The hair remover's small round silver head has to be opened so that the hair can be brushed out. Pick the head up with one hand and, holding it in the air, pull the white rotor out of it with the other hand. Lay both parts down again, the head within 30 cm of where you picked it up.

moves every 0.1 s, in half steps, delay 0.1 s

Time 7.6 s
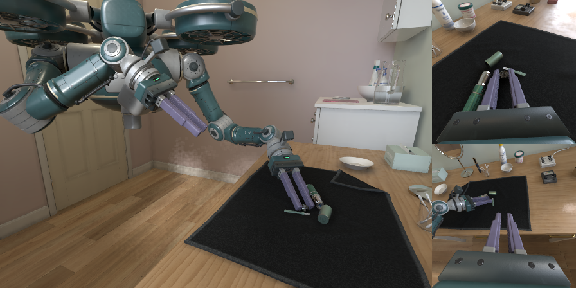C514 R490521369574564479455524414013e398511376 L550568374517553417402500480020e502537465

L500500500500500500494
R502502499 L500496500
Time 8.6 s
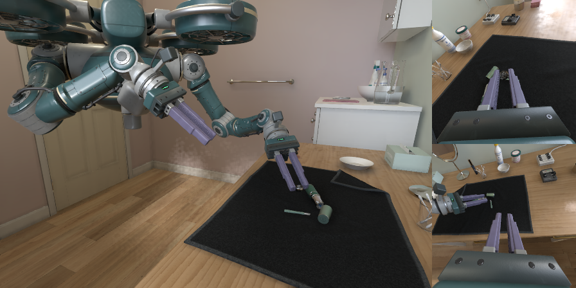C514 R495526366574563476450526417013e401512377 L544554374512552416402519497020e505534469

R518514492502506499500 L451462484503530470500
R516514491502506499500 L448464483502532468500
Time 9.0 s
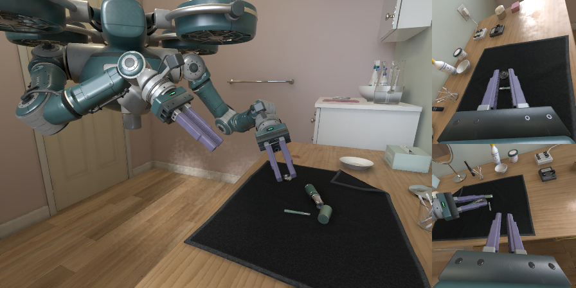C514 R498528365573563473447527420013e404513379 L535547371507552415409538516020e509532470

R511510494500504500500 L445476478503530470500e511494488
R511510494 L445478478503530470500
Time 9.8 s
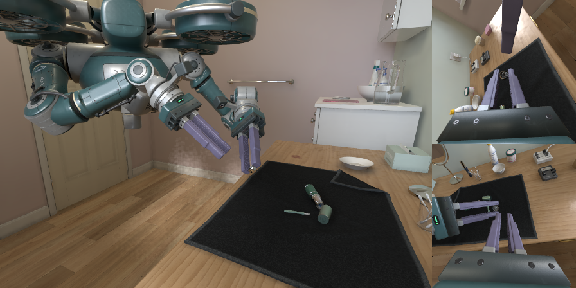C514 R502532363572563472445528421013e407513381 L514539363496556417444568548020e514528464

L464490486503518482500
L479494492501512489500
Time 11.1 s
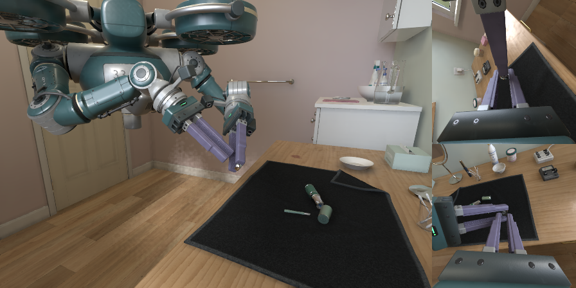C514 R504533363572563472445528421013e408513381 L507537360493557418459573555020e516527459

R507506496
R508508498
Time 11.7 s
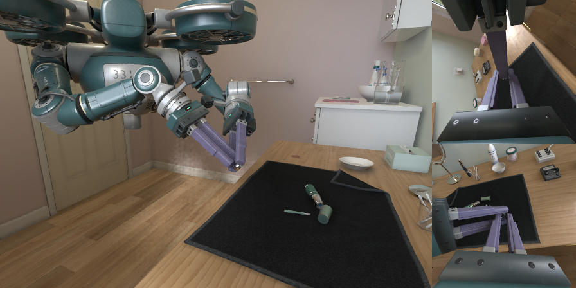C514 R506535362572563472445528421013e410513382 L507537360493557418459573555020e516527459

R508506498
R507506496
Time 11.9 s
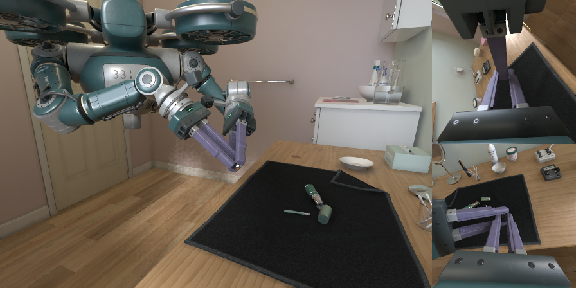C514 R507536362572563472445528421013e410513383 L507537360493557418459573555020e516527459

R506504498
hold
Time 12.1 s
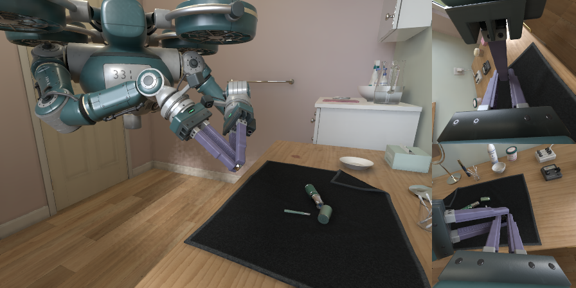C514 R508536361572563472445528421013e411513383 L507537360493557418459573555020e516527459

hold
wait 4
R502502499500500500497
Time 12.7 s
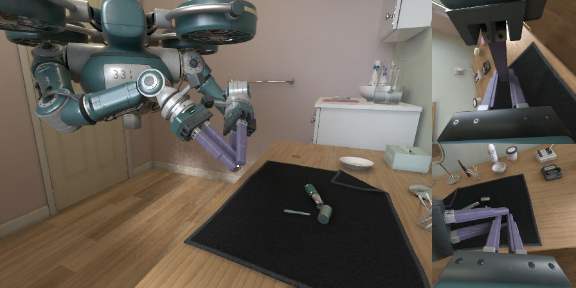C514 R508537361572563472445528421013e411513383 L508537360493557418458573555020e516527459

hold
R500502500500500500497
R499502498500500500497
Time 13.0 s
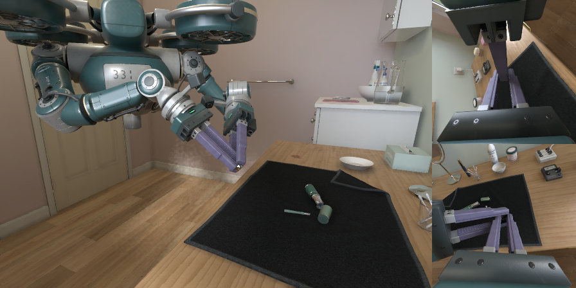C514 R508537361573563472445528421010e411513383 L508537360493557418458573555020e516527459

hold
hold
hold
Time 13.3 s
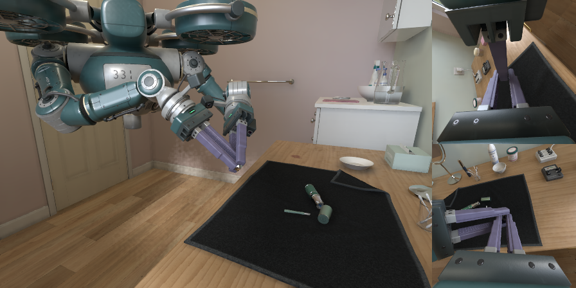C514 R508537361573563472446528421010e411513383 L507537360493557418458573555020e516527459

hold
L498498501500500500500
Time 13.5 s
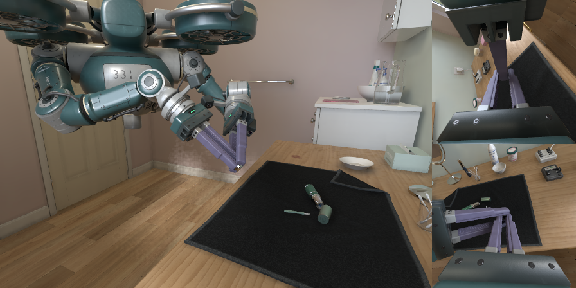C514 R508537361573563472445528421007e411513383 L507537360493557418458573555020e516527459

hold
R500502500500500500497
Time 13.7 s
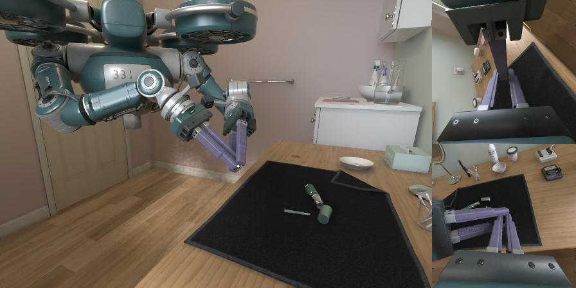C514 R508537361573563472446528421006e411513383 L507537360493557418458573555020e516527459

hold
hold
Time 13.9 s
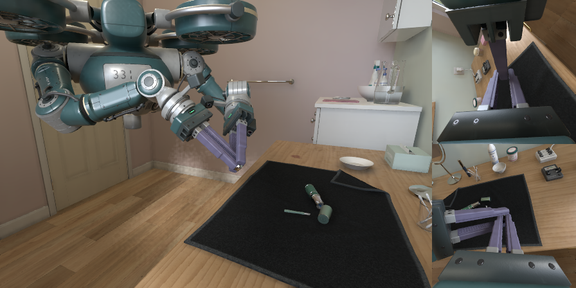C514 R508537361573563472446528421006e411513383 L507537360493557418458573555020e516527459

R502502499500502500506
hold
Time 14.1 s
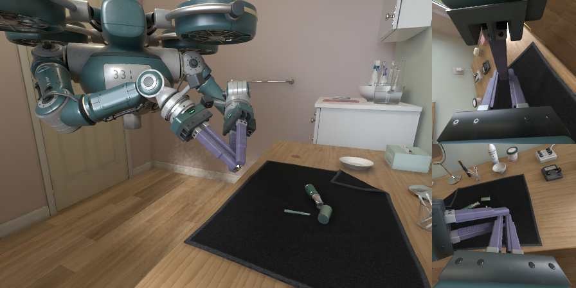C514 R508537361573563472446528421006e411513383 L507537360493557418458573555020e516527459

hold
hold
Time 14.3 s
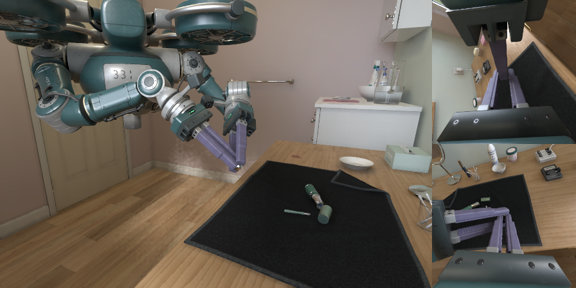C514 R508537361573563472445528421006e411513383 L507537360493557418458573555020e516527459

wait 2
R500500500
hold
R498500501
R498498501
hold
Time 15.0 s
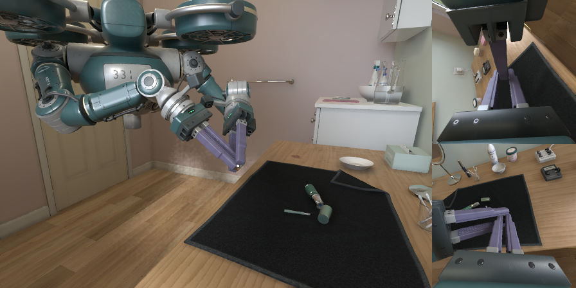C514 R508536361573563471445528421006e411513383 L507537360493557418458573555020e516527459

hold
R499498503
hold
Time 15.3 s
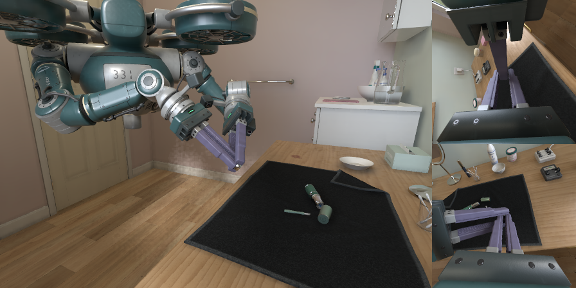C514 R508536361572563471445528421006e411513383 L507537360493557418458573555020e516527459

R496498501
R498498501
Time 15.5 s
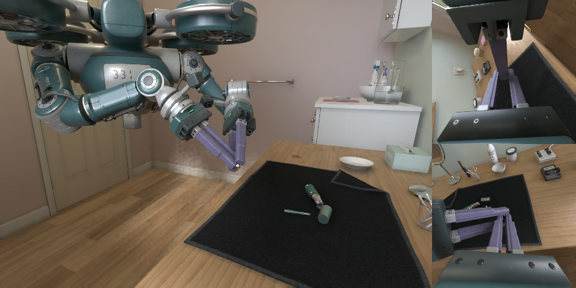C514 R508536362573563471445528421006e411513383 L507537360493557418458573555020e516527459

R498498501
R498498501
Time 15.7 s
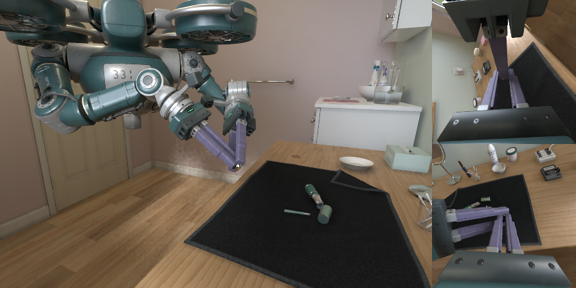C514 R507536362573563472445528421006e410513383 L507537360493557418458573555020e516527459

R496496501
R494496502
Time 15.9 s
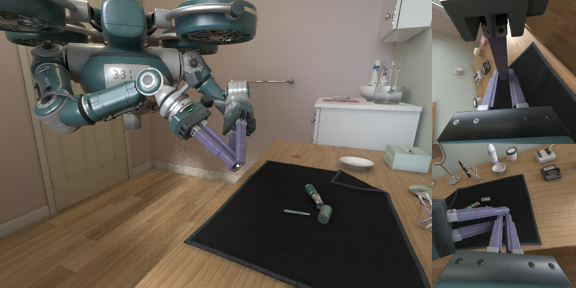C514 R507536362573563472445528421006e410513383 L507537360493557418458573555020e516527459

R492494502
R492494502
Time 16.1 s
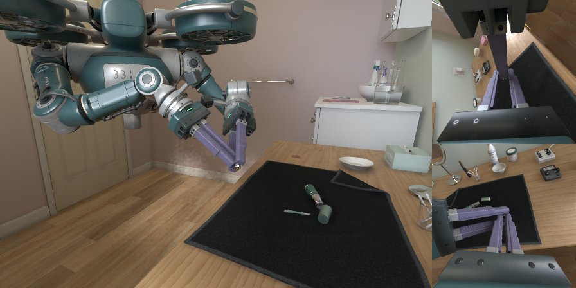C514 R507535362573563472445528421006e410513382 L507537360493557418458573555020e516527459

R490492503
R489490504
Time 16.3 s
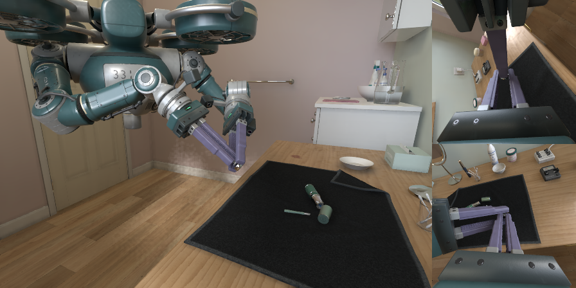C514 R506535362572563471445528421006e409513382 L507537360493557418458573555020e516527459

R485488505
R483486507
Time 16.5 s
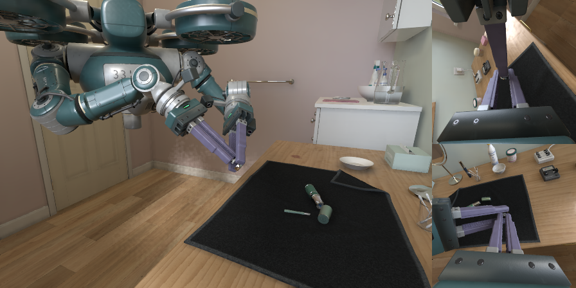C514 R505534362572563471445528421006e409513382 L507537360493557418458573555020e516527459

R483486507
R485486507
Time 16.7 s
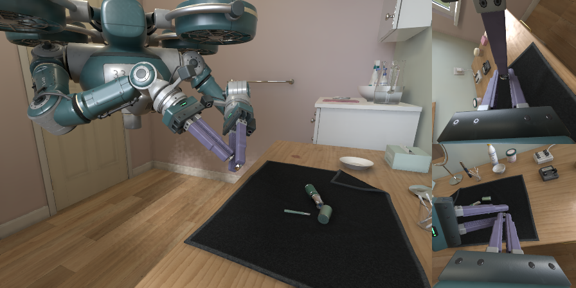C514 R503533363573563471445528421006e407514381 L507537360493557418458573555020e516527459

R489492504
hold
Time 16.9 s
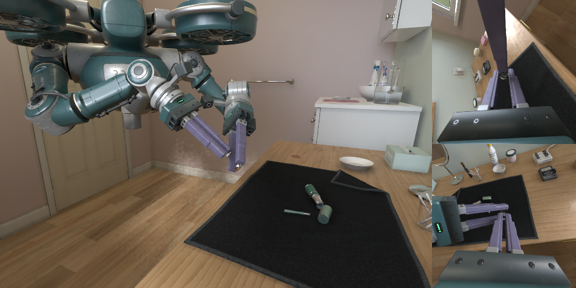C514 R502531364573563471445528421006e406514381 L507537360493557418458573555020e516527459

R500500500
hold
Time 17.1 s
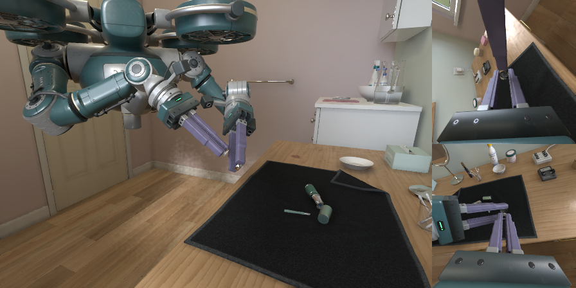C514 R501531364572563471445528421006e406514380 L507537360493557418458573555020e516527459

hold
hold
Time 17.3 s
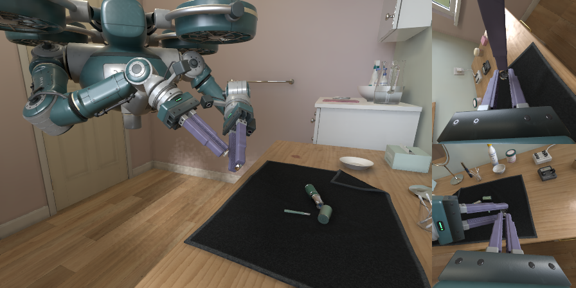C514 R501531364572563471445528421006e406514380 L507537360493557418458573555020e516527459

R499510496499496503500 L503508501502498506500
R499522490495494504500 L507516502502494514500
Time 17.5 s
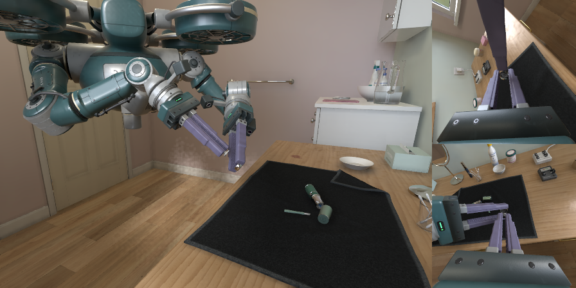C514 R501531364573563472445528421006e406514380 L507537360493557418458573555020e516527459

R496536482491492505500 L511526503503488524500
R498548480490490507500 L514532504505486530500
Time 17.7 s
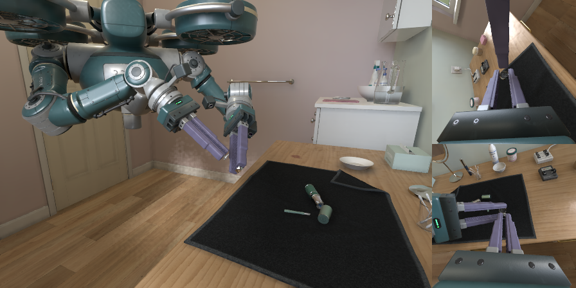C514 R501533363572563472446526419006e406514380 L508539360491558419453570554020e516527459

R497554478490488507500 L514534506505484534500
R497556476488488508500 L516536505505484536500
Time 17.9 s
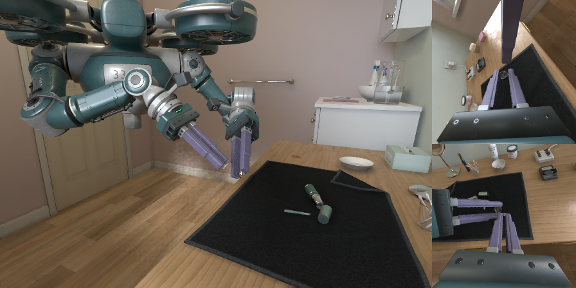C514 R501538361572564472449521417006e405514380 L509542361489558419444564553020e515528460

R497554478488488508500 L516536503505482536500
R498556480488488508500 L514538504507484534500
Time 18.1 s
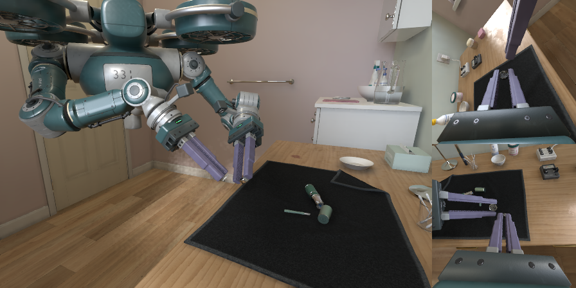C514 R501543358571565473452517414006e404515380 L511545361487558419434555551020e514529462

R498556480490488507500 L514538504505484534500e482516502
R496556480488488508500 L514538504505484534500
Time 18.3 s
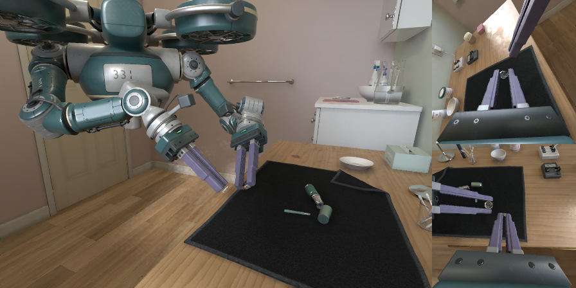C514 R501549357570566473455512412006e404515381 L512549361485558420425546548020e512530462

R497554484488490508500 L512538505505482536500
R498554486488490508500 L511538503507482534500
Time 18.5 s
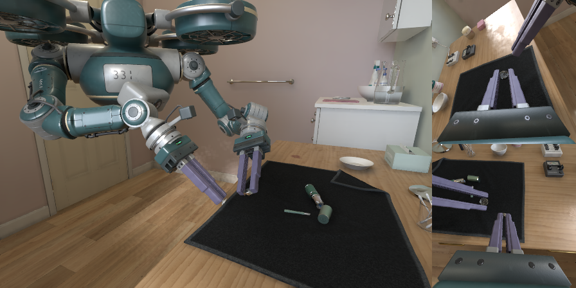C514 R500554355570567473458508410006e404516381 L513553362482557420418537544020e511532462

R499550490492490507500 L511538503507484536500
R498542492494492506500 L509538501507484534500
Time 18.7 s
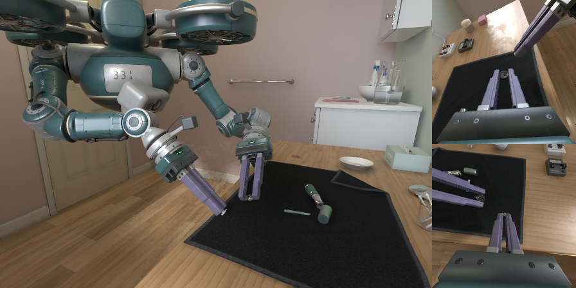C514 R500559353569567473461503408006e404517382 L514556362480556420412526540020e509533462

R498532494 L507538502505484534500
R499526498497498503500 L507538502504484532500
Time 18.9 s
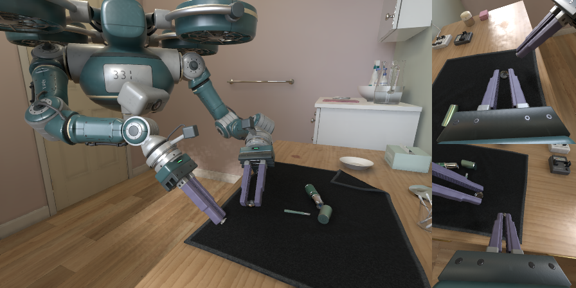C514 R500563353568568474463501407006e405517382 L515560362478556420408515536020e508533462

R500520500 L507540502503488524500
R502514499 L504536501502494514500
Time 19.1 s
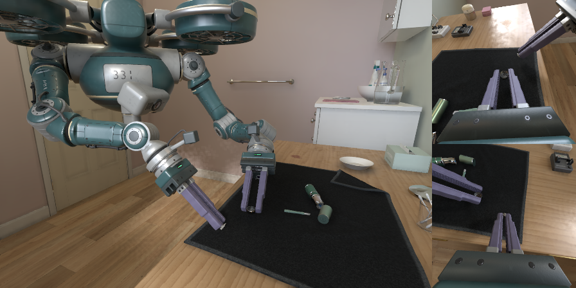C514 R500565353568568473464500407006e406517383 L516563363476554419405504531020e507534461

R501510497 L502526499502498506500
R499506498 L500514500
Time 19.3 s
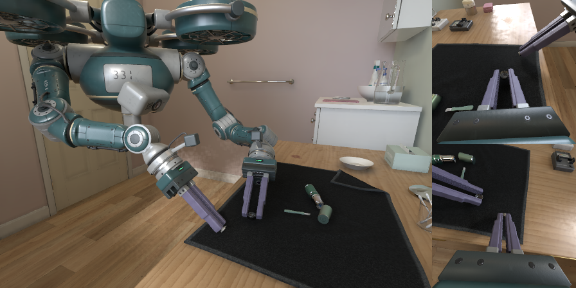C514 R500566352568568473464500407006e406518383 L516567363475554419405500530020e506535461

hold
hold
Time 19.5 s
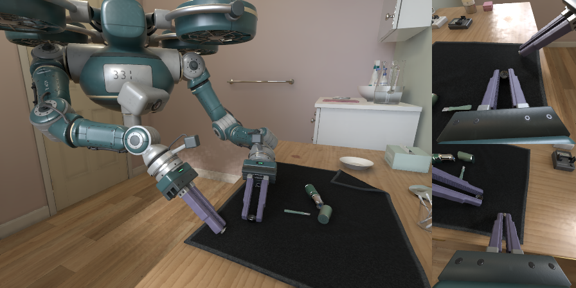C514 R500567352568568473464500407006e406518384 L516568363475554419404500530020e506535460

hold
R500500500500500500516 L500500500500500500512
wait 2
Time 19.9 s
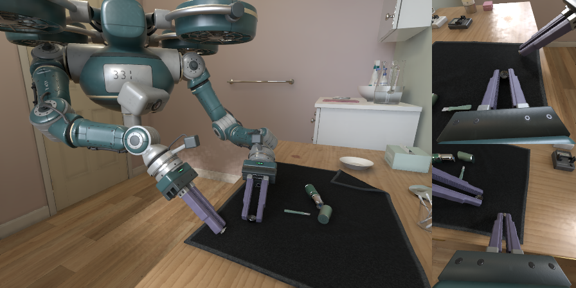C514 R500567352568568473464500407006e406518384 L516568363475554419404500530020e506535460

hold
hold
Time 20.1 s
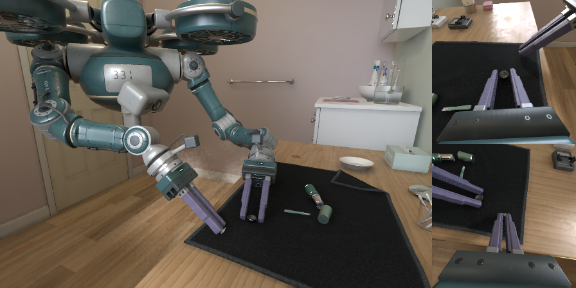C514 R500567352568568473464500407006e406518384 L516568363475554419404500530031e506535460

hold
hold
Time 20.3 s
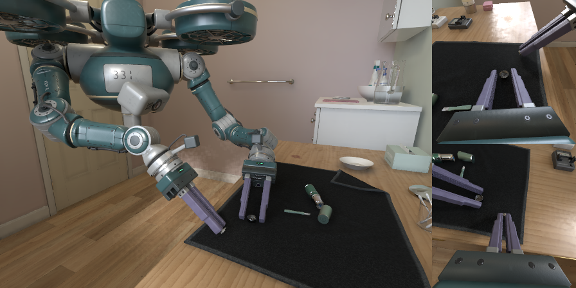C514 R500567352568568473464500407006e406518384 L516568363475554419404500530032e506535460

hold
hold
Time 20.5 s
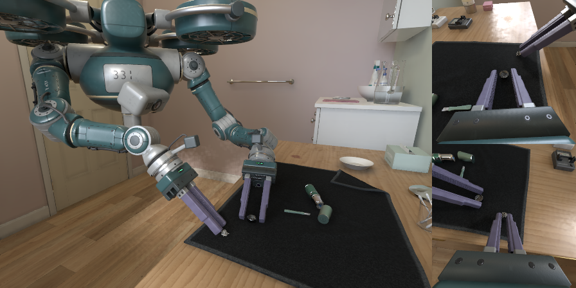C514 R500567352568568473464500407016e406518384 L516568363475554419404500530032e506535460

hold
hold
R500494500 L500494500
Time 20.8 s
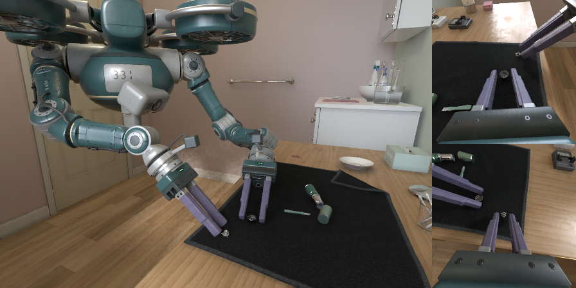C514 R500567352568568473464500407022e406518384 L516568363475554419404500530032e506535460

R498484501500500500540 L501484502500500500540
R490460503500500500540 L503462510500500500540
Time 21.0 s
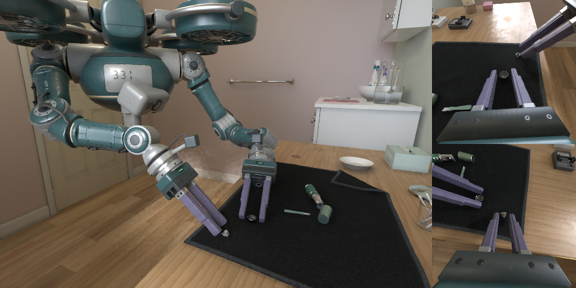C514 R500566353568568473464500407022e406518384 L516567363475554419404500530032e506535460

R481440506500500500540 L506440519500500500540e512490519
R464426513500500500540 L512426536500500500540
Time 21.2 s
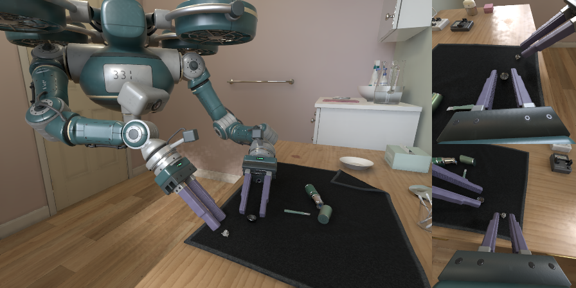C514 R499562353568568473464500407022e405517382 L517563364475554419404500529032e506535461

R454428519500500500540 L513426548500500500540
R454444519500500500540 L513442548500500500535
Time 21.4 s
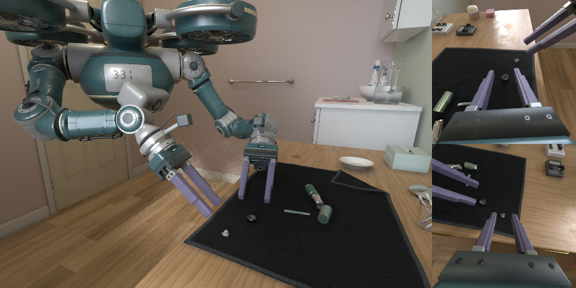C514 R495555354568568473464500407039e401516380 L518556367475554419404500529049e508533464

R465462515502500499537 L510462537
R482482508 L506482519
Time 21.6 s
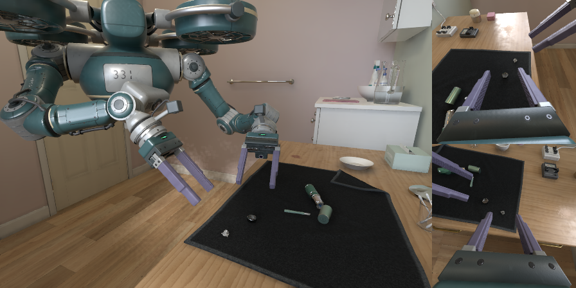C514 R491550356568568473464499407057e396516378 L519551372476554419404500529067e510531468

R492492502
hold
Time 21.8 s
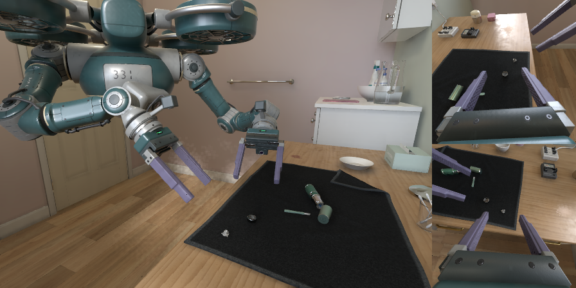C514 R489548357568568473463500407075e394516377 L519549374476554419404500529080e510531470

hold
hold
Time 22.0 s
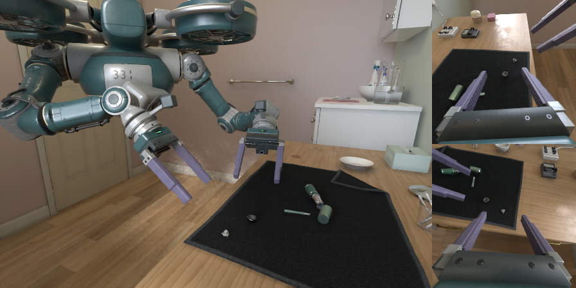C514 R489548356568568474464500407080e394516377 L520549374475554419404500529080e511530470

hold
hold
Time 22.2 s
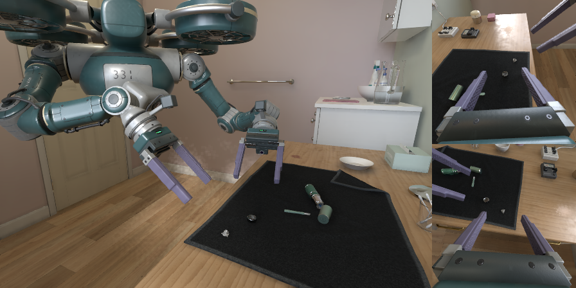C514 R489548356568568474464500407080e394516377 L520549373475554419404500529080e511530470

hold
hold
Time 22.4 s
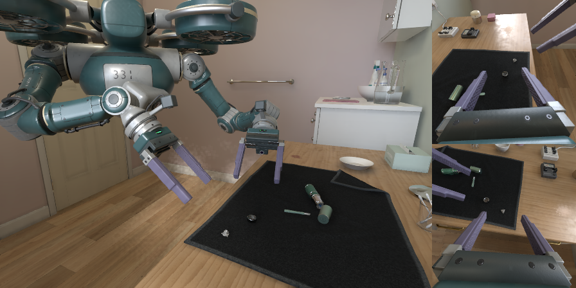C514 R489548356568568474464500407080e394516377 L520549373475554419404500529080e511530470

hold
hold
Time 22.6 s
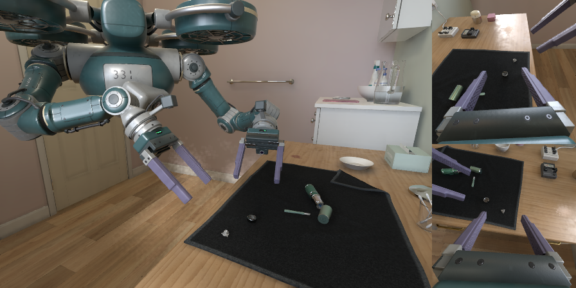C514 R489548356568568474464500407080e394516377 L520549373475554419404500529080e511530470

done
